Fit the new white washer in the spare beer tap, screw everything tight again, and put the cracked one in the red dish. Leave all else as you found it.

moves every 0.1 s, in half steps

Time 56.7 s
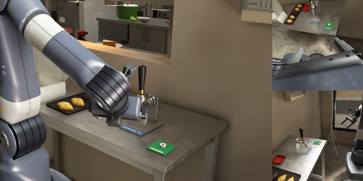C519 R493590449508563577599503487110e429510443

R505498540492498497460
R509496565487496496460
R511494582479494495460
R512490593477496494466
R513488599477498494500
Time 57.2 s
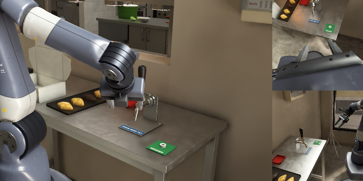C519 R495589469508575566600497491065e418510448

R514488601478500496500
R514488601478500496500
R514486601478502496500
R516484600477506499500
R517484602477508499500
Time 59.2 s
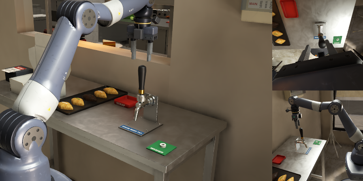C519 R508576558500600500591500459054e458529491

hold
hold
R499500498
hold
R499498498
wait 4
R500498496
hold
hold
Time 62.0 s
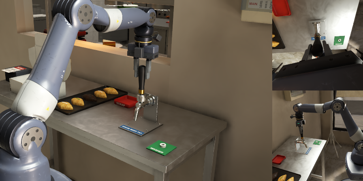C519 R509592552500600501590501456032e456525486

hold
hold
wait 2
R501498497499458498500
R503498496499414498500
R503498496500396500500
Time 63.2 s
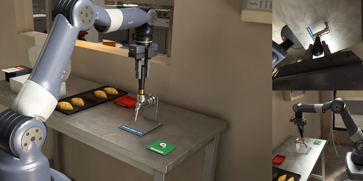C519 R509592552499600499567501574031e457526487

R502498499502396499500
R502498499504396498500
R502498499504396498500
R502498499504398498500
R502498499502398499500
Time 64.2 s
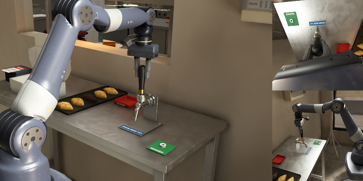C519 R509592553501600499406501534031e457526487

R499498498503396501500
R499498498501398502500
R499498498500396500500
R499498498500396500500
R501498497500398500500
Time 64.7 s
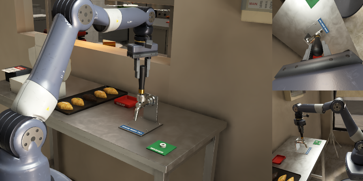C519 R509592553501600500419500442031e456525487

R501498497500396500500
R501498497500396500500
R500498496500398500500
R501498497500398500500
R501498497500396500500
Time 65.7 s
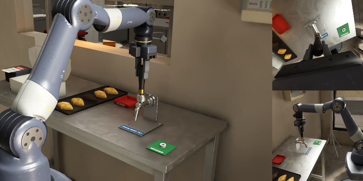C519 R508592552500600500564500423031e456525486

R501500497500500500500
hold
R501500497500500500511
R501500497500502500500
R501498497500512500500
R499498498500548500500
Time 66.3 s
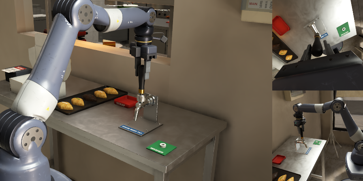C519 R509592552500600500557500418042e457525486

R499498498500588500500
R499498498500606500500
R499498498500610500500
R499500498500610500500
R499500498500610500500
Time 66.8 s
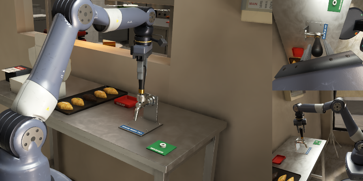C519 R509592552500600500462500408042e456525486

R499498498500610500500
R500498500501610502500
R500498500501610502500
R499500498500608500500
R498498496498610501500
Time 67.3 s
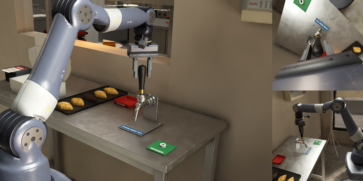C519 R509592552501600500401500486042e456525486

R499498498500610500500
R501500497500610500500
R499498498501610502500
R499498498501610502500
R499498498500608500500
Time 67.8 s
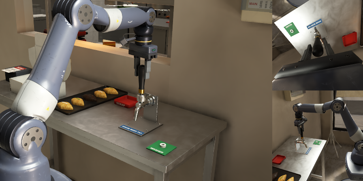C519 R509592552500600500439500579042e456525486

R499500498500608500500
R499500498501610502500
R499498498501612502500
R501498497498610501500
R499498498498608501500
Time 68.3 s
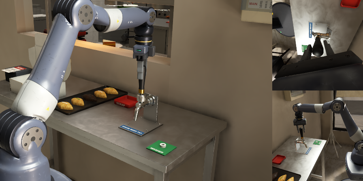C519 R509592552500600499537501593042e457525487

R499500498500608500500
R499498498500610500500
R499498498500610500500
R499498498500610500500
R499498498500610500500
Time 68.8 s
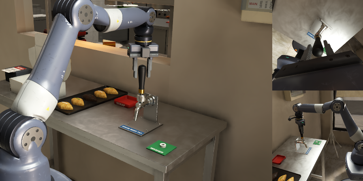C519 R509592552500600500599500515042e457525487

R501498497500608500500
R501500497500602500460
R499500498500566500460
R499498498500524500463
R499498498500506500500
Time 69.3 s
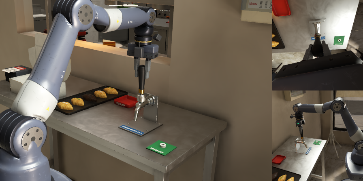C519 R509592552500600500590500456031e457525486

hold
hold
R499498498500456500500
R499498498502412499500
R499498498502398499500
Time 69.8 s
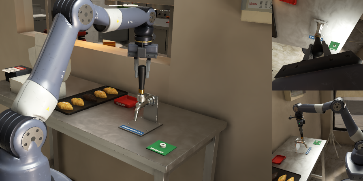C519 R509592552500600500600500496031e456525486

R499498498500398500500
R499498498500398500500
R499498498502398499500
R499498498502396499500
R499498498502396499500
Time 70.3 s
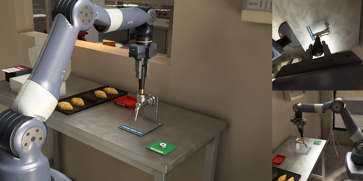C519 R509592552499600499559501581031e457526487

R499498498502398499500
R499498498502396499500
R499498498502396499500
R499498498502398499500
R499498498502398499500
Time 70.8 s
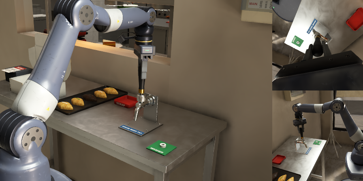C519 R509592552500600499467501594031e457526487

R499498498502398499500
R499498498503396501500
R498498496503396501500
R498498496503396501500
R498498496503398501500
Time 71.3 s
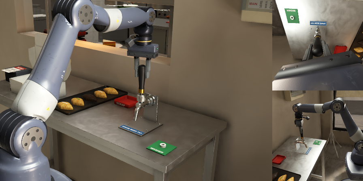C519 R509592552501600499403501525031e456525487

R498498496503398501500
R498498496501396502500
R498498496500398500500
R498498496500398500500
R500498496500396500500
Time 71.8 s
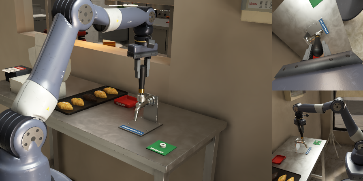C519 R509592552500600500425500434031e456525486

R500498496500396500500
R501498497500396500500
R501498497500398500500
R501498497500398500500
R501498497502396499500
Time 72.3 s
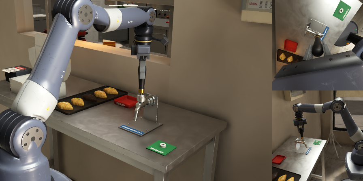C519 R509592552500600500513500401031e457525487

R501498497502396499500
R501498497502404499500
R499498498502442499500
R499498498502480499500
hold
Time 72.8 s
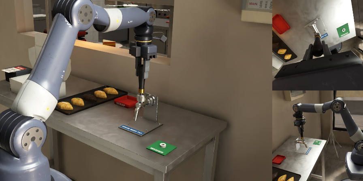C519 R509592552500600500564500423031e456525486

hold
R499498498500502500511
R499498498500510500500
R499498498500548500500
R501498497500588500500
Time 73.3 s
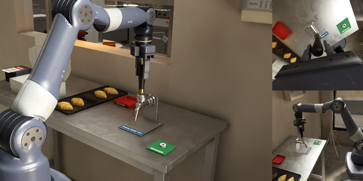C519 R509591552500600500542500409042e456525486

R501498497500606500500
R499500498500610500500
R499500498500610500500
R499498498500610500500
R499498498500610500500
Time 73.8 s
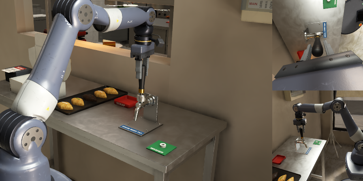C519 R509592552500600500443500418042e456525486

R499498498500610500500
R499498498500610500500
R501498497501610502500
R501500497501610502500
R499500498500610500500
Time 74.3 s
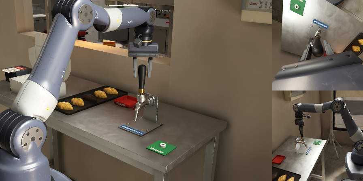C519 R509592552500600500400500507042e457525486

R499498498500610500500
R499498498500610500500
R499498498500610500500
R499500498501610502500
R499498498501610502500
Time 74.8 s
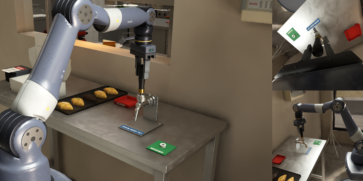C519 R509592552500600500456500590042e456525486

R501498497498610501500
R499498498498608501500
R499500498500610500500
R499498498502610499500
R499498498500610500500
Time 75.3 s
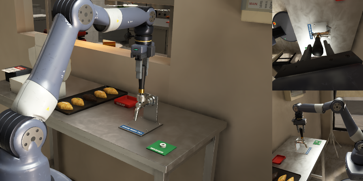C519 R509591552500600500555500583042e456525487

R499498498500610500500
R499500498500610500500
R499498498500610500500
R501498497501610502500
R501500497500608500500
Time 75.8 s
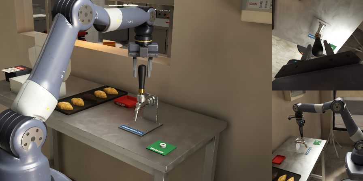C519 R509591552499600500600501494042e457525486

R499500498500602500460
R499498498500566500460
R499498498500524500463
R499498498500506500500
hold
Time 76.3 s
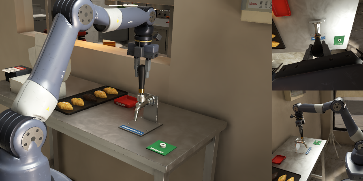C519 R509592552500600500589500455031e457525486

hold
R499498498500456500500
R499498498500412500500
R499498498502398499500
R499498498502398499500
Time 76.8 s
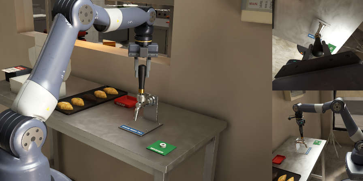C519 R509592552500600500599500515031e457525486

R499498498500398500500
R499498498502398499500
R499498498502396499500
R499498498502396499500
R499498498502396499500
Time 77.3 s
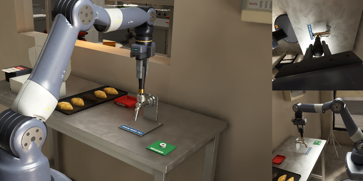C519 R509592552499600499543501590031e457526487

R499498498502396499500
R499498498502398499500
R499498498502398499500
R499498498502396499500
R499498498502396499500
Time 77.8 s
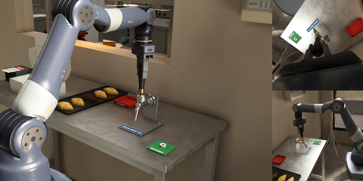C519 R509591552500600499449501586031e457526487

R499498498503396501500
R499498498503398501500
R499498498503398501500
R499498498503396501500
R499498498503396501500
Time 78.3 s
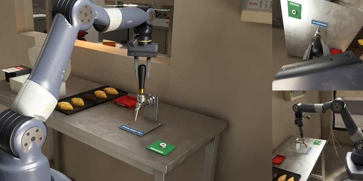C519 R509591552501600500400501505031e456525487

R499498498501398502500
R499498498500398500500
R499498498500398500500
R499498498500398500500
R499498498500396500500
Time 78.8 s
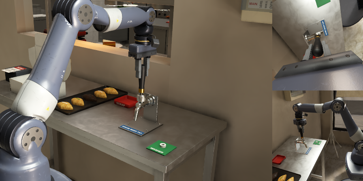C519 R509591552500600500439500421031e456525486

R499498498500396500500
R499498498500396500500
R499498498500396500500
R501498497502396499500
R501498497502396499500
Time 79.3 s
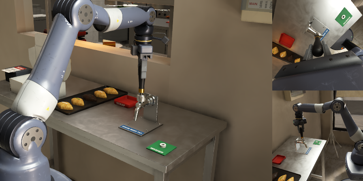C519 R509591552500600500533500405031e457525486

R499498498502404499500
R499498498502442499500
R499498498502480499500
hold
hold
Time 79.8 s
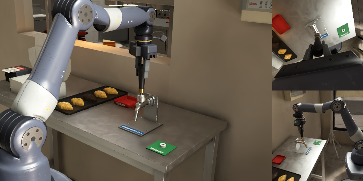C519 R509591552500600500564500423031e456525486

R499498498500502500511
R499498498500510500500
R499498498500548500500
R501498497500588500500
R501498497500606500500
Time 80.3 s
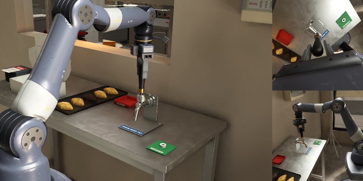C519 R509591552500600500523500403042e456525487

R499500498500610500500
R499500498500610500500
R499498498500612500500
R499498498500610500500
R499498498500610500500
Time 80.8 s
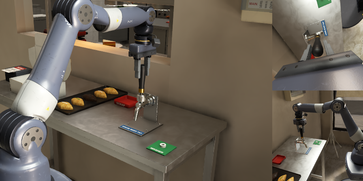C519 R509591552500600500427500431042e456525486

R499498498500610500500
R501498497501610502500
R501500497501610502500
R499500498500610500500
R499498498500608500500
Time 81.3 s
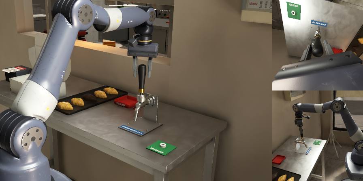C519 R509591552500600500404500528042e456525487

R499498498500608500500
R499498498500610500500
R499500498501610502500
R499498498501610502500
R501498497500610500500
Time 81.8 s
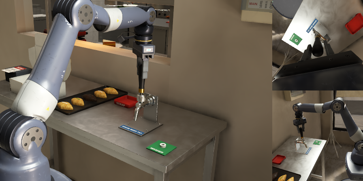C519 R509591552500600500476500597042e457525486

R499498498500608500500
R499500498501608502500
R499498498501610502500
R499498498498610501500
R499498498498610501500
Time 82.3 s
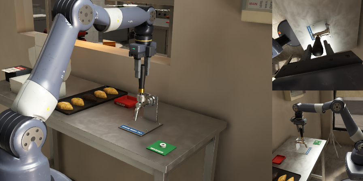C519 R509591552500600499571501570042e457525487

R499500498500608500500
R501498497500610500500
R501498497500610500500
R499500498500610500500
R499498498500602500460
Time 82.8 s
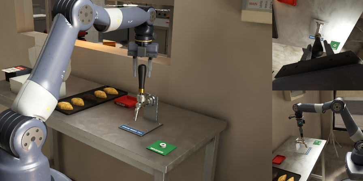C519 R509591552500600500597500475041e457525487

R499498498500566500460
R499498498500526500463
hold
R499500498500500500500
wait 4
R499500498500456500500
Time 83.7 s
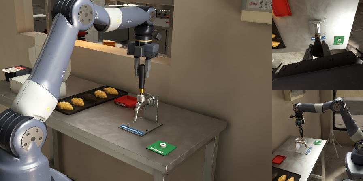C519 R509591552500600500590500456031e457525486

R499498498500414500500
R499498498502400499500
R499498498502396499500
R499498498500396500500
R499498498502396499500
